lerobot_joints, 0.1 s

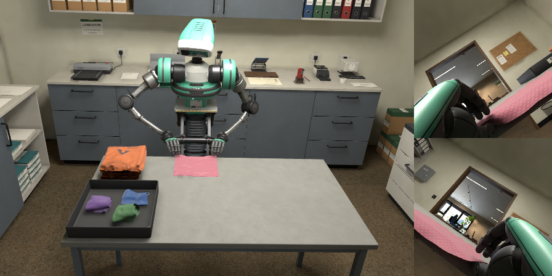R joints 40 54 -101 110 -79 -69 128, 417 -110 12, 81 25 -53, 51 16 85, 12, tips 15 33 124, 21 60 125, 4 61 125, -13 61 122, -27 63 110. L joints -14 35 -36 109 -111 -34 130, 421 101 10, 82 -23 -53, -51 14 -85, 13, tips 15 -33 125, 21 -61 125, 4 -61 125, -13 -61 122, -28 -63 110. Torso joints 287. Base. Camera 2249 -38 1012, -90 5 -44, 4 100 3
{"right_j1.pos": 40.4, "right_j2.pos": 54.2, "right_j3.pos": -101.1, "right_j4.pos": 110.2, "right_j5.pos": -78.9, "right_j6.pos": -69.2, "right_j7.pos": 128.3, "right_grip.pos": 13, "right_thumb_x.pos": 15.2, "right_thumb_y.pos": 33.4, "right_thumb_z.pos": 124.1, "right_index_x.pos": 21.0, "right_index_y.pos": 60.4, "right_index_z.pos": 125.2, "right_middle_x.pos": 4.0, "right_middle_y.pos": 61.1, "right_middle_z.pos": 125.0, "right_ring_x.pos": -12.6, "right_ring_y.pos": 60.7, "right_ring_z.pos": 121.8, "right_little_x.pos": -27.3, "right_little_y.pos": 63.0, "right_little_z.pos": 109.6, "left_j1.pos": -13.6, "left_j2.pos": 34.7, "left_j3.pos": -35.7, "left_j4.pos": 109.3, "left_j5.pos": -111.5, "left_j6.pos": -33.8, "left_j7.pos": 130.0, "left_grip.pos": 14, "left_thumb_x.pos": 15.1, "left_thumb_y.pos": -33.0, "left_thumb_z.pos": 124.6, "left_index_x.pos": 20.7, "left_index_y.pos": -60.7, "left_index_z.pos": 125.0, "left_middle_x.pos": 3.8, "left_middle_y.pos": -61.2, "left_middle_z.pos": 125.1, "left_ring_x.pos": -12.7, "left_ring_y.pos": -61.3, "left_ring_z.pos": 121.6, "left_little_x.pos": -27.9, "left_little_y.pos": -63.2, "left_little_z.pos": 109.6, "t1.pos": 287.4, "forward.pos": 0.0, "left.pos": 0.0, "turn_left.pos": 0.0}

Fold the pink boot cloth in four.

{"right_j1.pos": 40.4, "right_j2.pos": 54.1, "right_j3.pos": -101.1, "right_j4.pos": 110.2, "right_j5.pos": -78.9, "right_j6.pos": -69.2, "right_j7.pos": 128.3, "right_grip.pos": 6, "right_thumb_x.pos": 15.2, "right_thumb_y.pos": 37.0, "right_thumb_z.pos": 123.6, "right_index_x.pos": 21.0, "right_index_y.pos": 57.9, "right_index_z.pos": 125.2, "right_middle_x.pos": 4.0, "right_middle_y.pos": 59.6, "right_middle_z.pos": 125.0, "right_ring_x.pos": -12.6, "right_ring_y.pos": 56.7, "right_ring_z.pos": 121.8, "right_little_x.pos": -27.3, "right_little_y.pos": 59.7, "right_little_z.pos": 109.6, "left_j1.pos": -13.6, "left_j2.pos": 34.7, "left_j3.pos": -35.7, "left_j4.pos": 109.3, "left_j5.pos": -111.5, "left_j6.pos": -33.8, "left_j7.pos": 130.0, "left_grip.pos": 6, "left_thumb_x.pos": 15.1, "left_thumb_y.pos": -37.4, "left_thumb_z.pos": 123.2, "left_index_x.pos": 20.7, "left_index_y.pos": -59.3, "left_index_z.pos": 124.5, "left_middle_x.pos": 3.8, "left_middle_y.pos": -59.7, "left_middle_z.pos": 124.6, "left_ring_x.pos": -12.7, "left_ring_y.pos": -56.9, "left_ring_z.pos": 121.6, "left_little_x.pos": -27.9, "left_little_y.pos": -59.2, "left_little_z.pos": 109.6, "t1.pos": 287.4, "forward.pos": -0.1, "left.pos": 0.0, "turn_left.pos": 0.0}
